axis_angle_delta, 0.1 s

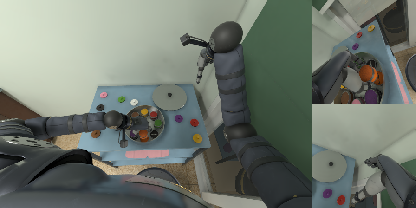R 574 -53 372, 0 0 -100, 100 0 0, 96, tips 15 -12 123, 21 106 124, 4 106 125, -13 107 122, -28 104 102. L 331 152 99, 0 0 -100, -58 82 0, 29, tips 16 -16 124, 15 -75 125, 7 -45 63, -10 -43 56, -22 -42 51. Base. Camera 119 20 719, 55 15 -82, 27 -96 0

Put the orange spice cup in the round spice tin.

right position: 0.0 0.0 0.0
left position: 0.0 0.0 0.0; rotation: -0.69 -0.50 -0.52 0.1; gripper: 1.4; thumb: 0.1 -1.9 -0.3; index: 0.2 1.8 -0.4; middle: 0.0 0.0 0.0; ring: 0.0 0.0 0.0; little: 0.0 0.0 0.0
base: 0.0 0.0 0.0
